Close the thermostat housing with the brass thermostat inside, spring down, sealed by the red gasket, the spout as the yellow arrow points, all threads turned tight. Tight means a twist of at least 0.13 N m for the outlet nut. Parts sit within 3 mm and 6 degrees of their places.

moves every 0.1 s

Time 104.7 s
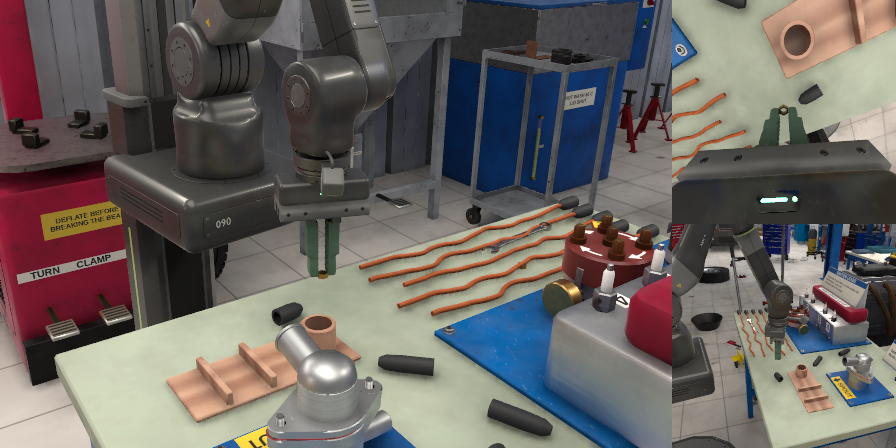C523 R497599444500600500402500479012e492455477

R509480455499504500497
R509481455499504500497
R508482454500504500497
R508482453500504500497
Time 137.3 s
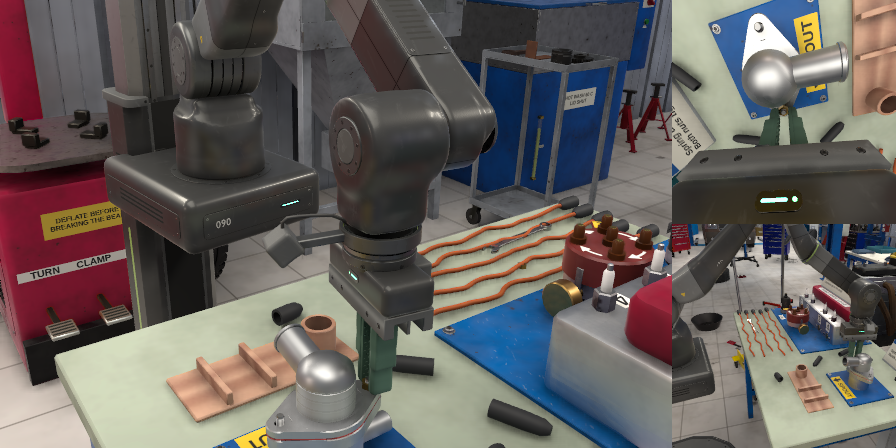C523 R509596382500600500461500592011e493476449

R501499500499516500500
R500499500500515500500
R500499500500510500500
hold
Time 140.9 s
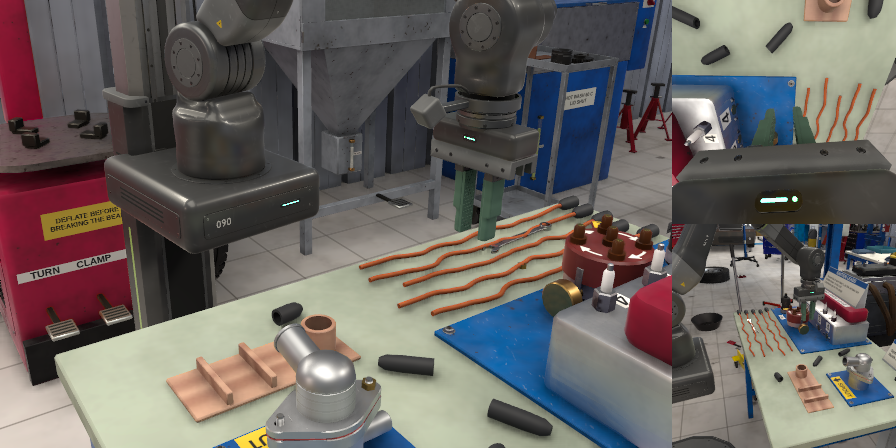C523 R542580432500600499435501576024e502456485

R527502546501486500500
R528503546501486500500
R528504546500486500500
R527505546500486499500
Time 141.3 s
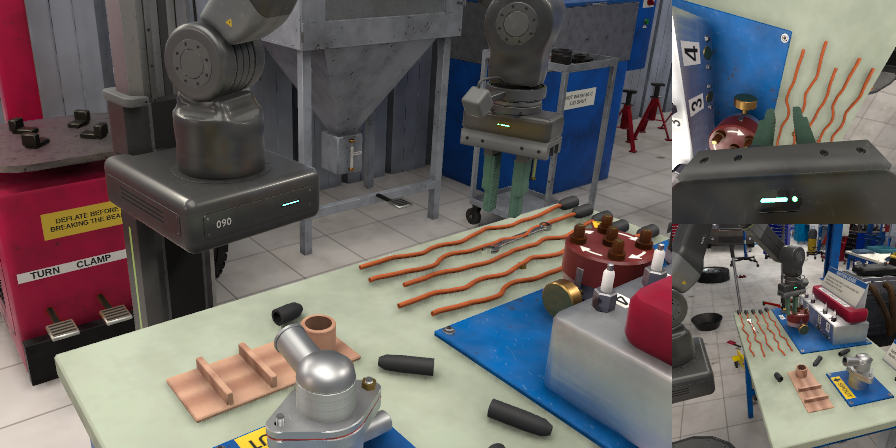C523 R554581450500600499422500562024e508455496

R527509545501486499500
R526515543501487500500
R523525539500487500500
R519533533500486499500
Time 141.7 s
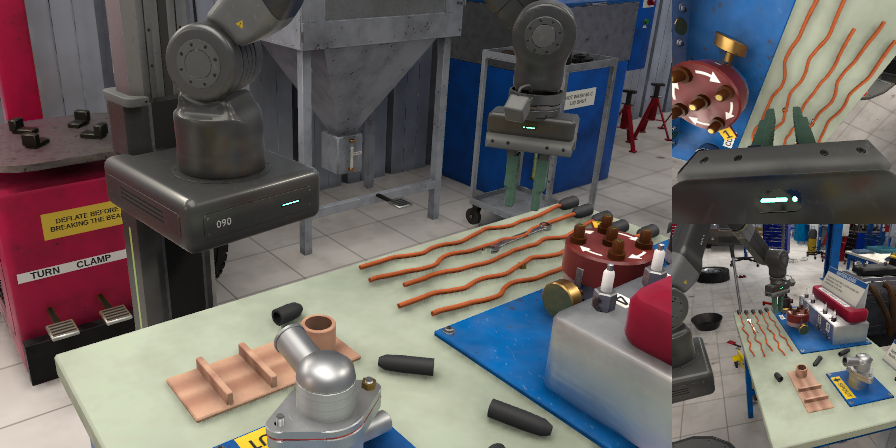C523 R567589471500600499409500542024e517459504

R514540524501486499500
R509541515501486500500
R503533507500488500500
R500521502500492499500
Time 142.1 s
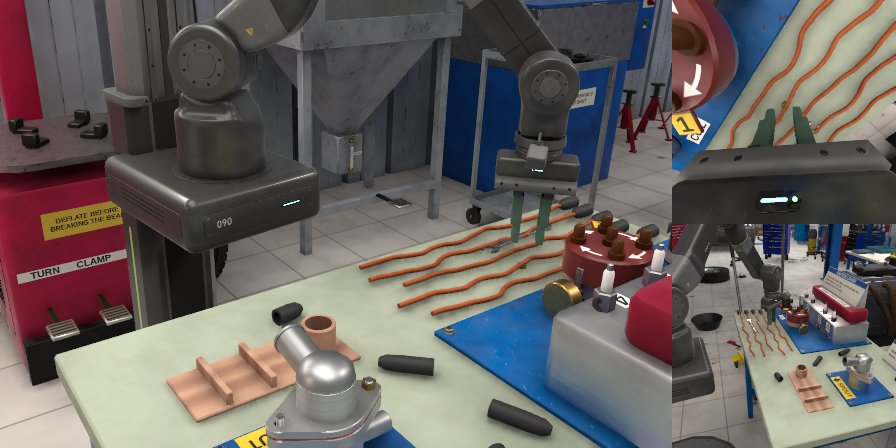C523 R572606478500600500403500523024e529469506

R498509500500496499500
hold
hold
hold
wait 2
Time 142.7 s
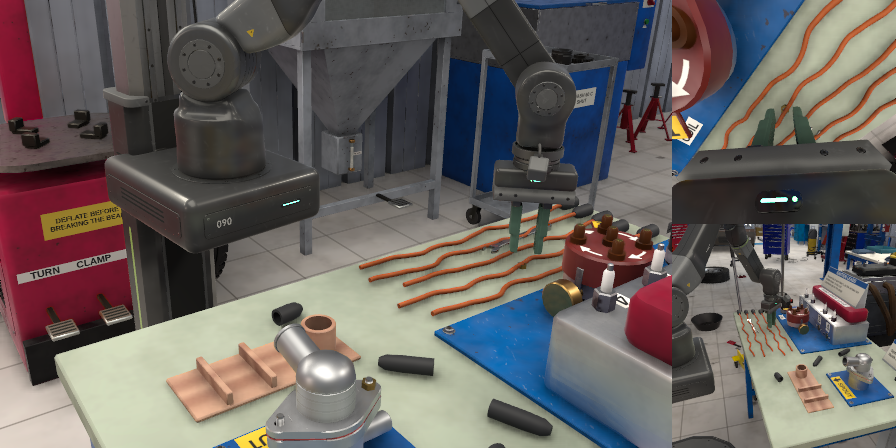C523 R572608479500600500402500520024e531471505

R498499499
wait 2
R498499500
hold
R498501500
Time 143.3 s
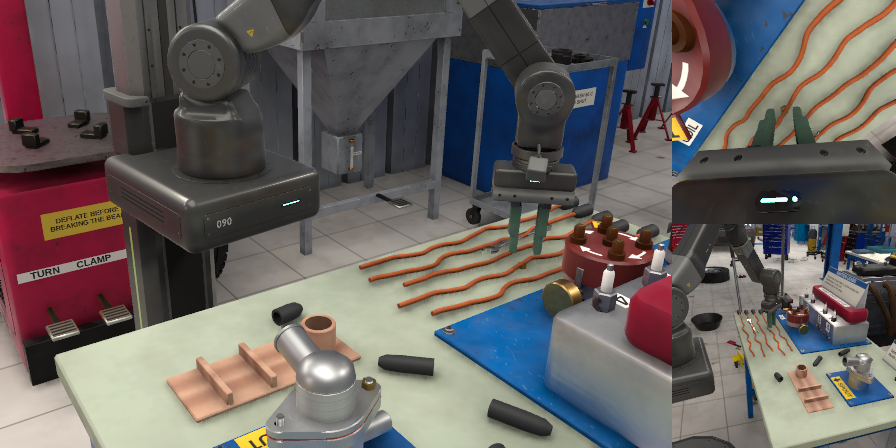C523 R572608478500600500402500520024e531471505

R499507500500499500500
R499514501
R499515501
R498512500
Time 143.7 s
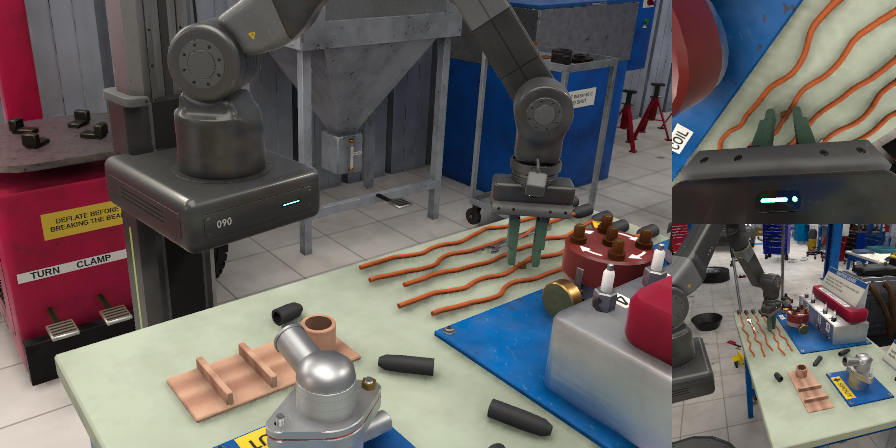C523 R572614478500600500402500519024e534474504

R498507500
hold
hold
R499499500500500500485
hold
